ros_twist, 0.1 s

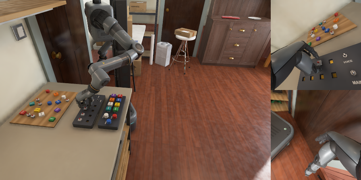R 28 -368 569, -25 1 -97, 97 0 -25, 96, tips 17 -13 122, 29 106 123, 6 107 125, -18 107 121. L 285 585 855, 5 -1 -100, -98 17 -5, 14, tips 17 -24 123, 25 -65 125, 6 -45 64, -14 -43 56. Base. Camera 271 1337 1468, -30 -76 -58, -93 36 1

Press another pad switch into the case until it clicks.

right_twist: {linear: {x: 0.000, y: 0.000, z: 0.000}, angular: {x: 0.00, y: 0.00, z: 0.00}}
right_gripper: {position: 0.096}
right_thumb: {thumb_x: 0.000, thumb_y: 0.000, thumb_z: 0.000}
right_index: {index_x: 0.000, index_y: 0.000, index_z: 0.000}
right_middle: {middle_x: 0.000, middle_y: 0.000, middle_z: 0.000}
right_ring: {ring_x: 0.000, ring_y: 0.000, ring_z: 0.000}
left_twist: {linear: {x: 0.000, y: -0.005, z: 0.036}, angular: {x: -0.01, y: 0.00, z: 0.03}}
left_gripper: {position: 0.013}
left_thumb: {thumb_x: 0.001, thumb_y: -0.009, thumb_z: 0.000}
left_index: {index_x: 0.000, index_y: 0.000, index_z: 0.000}
left_middle: {middle_x: 0.000, middle_y: -0.004, middle_z: 0.017}
left_ring: {ring_x: 0.000, ring_y: 0.011, ring_z: 0.017}
cmd_vel: {linear: {x: 0.000, y: 0.000}, angular: {z: 0.00}}
